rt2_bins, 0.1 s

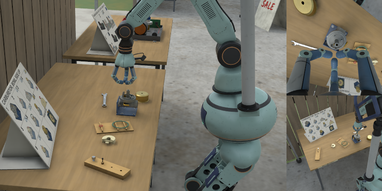R 433 2 142, 0 -1 -100, 3 100 -1, 11, tips 0 -14 133, 12 7 132, -12 7 132. Base. Camera 198 1832 852, 7 -92 -38, -99 -10 4

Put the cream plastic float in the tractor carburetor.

0 128 128 130 128 128 141 235 128 128 128 128 128 128 128 128 128 128 128 128
